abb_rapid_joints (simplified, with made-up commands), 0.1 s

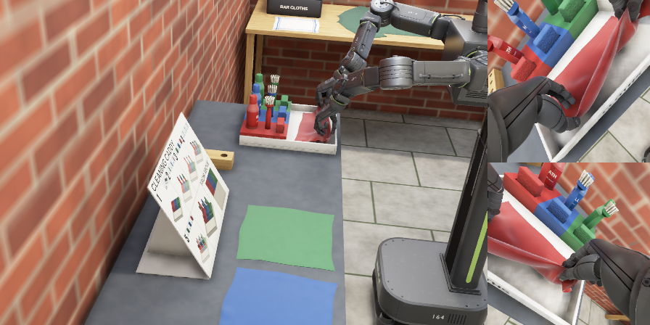R joints 99 30 -123 107 46 -58 97, 543 -94 75, 0 1 -100, 100 0 0, 0, tips 13 35 106, 21 43 106, 6 45 108, -9 36 47, -18 35 43. L joints 97 27 -122 98 67 -51 74, 524 76 47, -24 4 -97, -95 17 25, 23, tips 12 -21 104, 20 -57 106, 6 -57 106, -8 -34 56, -18 -33 50. Torso joints 757. Base. Camera 634 1998 996, 9 -86 -50, -99 -13 4
T_ROB_R: MoveAbsJ [98.8,30.5,-122.6,106.9,46.1,-57.9,97.5], v10, fine, tool0;
T_ROB_R: g_MoveTo 0.0;
T_ROB_R: Set_thumb [13.4,34.5,105.8];
T_ROB_R: Set_index [21.2,42.8,105.8];
T_ROB_R: Set_middle [6.0,44.7,107.7];
T_ROB_R: Set_ring [-8.9,35.7,47.1];
T_ROB_R: Set_little [-18.3,34.7,42.8];
T_ROB_L: MoveAbsJ [96.7,26.5,-121.9,98.1,67.1,-51.3,73.5], v10, fine, tool0;
T_ROB_L: g_MoveTo 23.1;
T_ROB_L: Set_thumb [12.5,-21.4,104.5];
T_ROB_L: Set_index [20.1,-56.9,105.7];
T_ROB_L: Set_middle [5.5,-57.3,105.6];
T_ROB_L: Set_ring [-8.2,-33.9,55.5];
T_ROB_L: Set_little [-18.2,-32.6,49.9];
Set_torso [757.4];
Set_base [0.0,0.0,0.0];

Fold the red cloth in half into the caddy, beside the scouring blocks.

T_ROB_R: Set_thumb [17.1,71.4,87.3];
T_ROB_R: Set_index [15.0,26.7,98.1];
T_ROB_R: Set_middle [3.0,25.4,96.1];
T_ROB_R: Set_ring [-9.1,35.9,46.8];
T_ROB_R: Set_little [-17.7,33.9,43.4];
T_ROB_L: MoveAbsJ [95.7,26.1,-122.1,97.4,66.2,-50.9,74.0], v40, fine, tool0;
T_ROB_L: Set_thumb [12.3,-21.0,104.3];
T_ROB_L: Set_index [20.0,-56.9,105.8];
T_ROB_L: Set_middle [5.5,-57.1,105.6];
T_ROB_L: Set_ring [-8.2,-33.9,55.6];
T_ROB_L: Set_little [-18.0,-32.6,49.9];
Set_base [0.0,0.1,0.0];
